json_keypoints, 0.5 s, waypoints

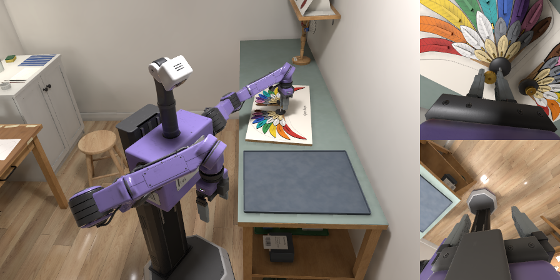R 376 -196 1151, 0 0 -100, 0 -100 0, 94. L 182 776 934, 1 -1 -100, -74 68 -1, 26. Base. Camera 785 -734 1893, -49 64 -59, 82 56 -6
{"right": {"points": [376.4, -196.3, 1271.3, 376.4, -139.2, 1151.4, 376.6, -253.2, 1151.2]}, "left": {"points": [181.4, 777.7, 1054.3, 165.2, 792.0, 934.0, 198.9, 760.8, 934.5]}, "base": [0.0, 0.0, 0.000]}

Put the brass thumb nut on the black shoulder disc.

{"right": {"points": [376.6, -196.6, 1271.2, 376.6, -139.4, 1151.3, 376.8, -253.4, 1151.2]}, "left": {"points": [165.5, 800.8, 1050.8, 157.8, 807.3, 930.8, 173.8, 794.7, 930.8]}}
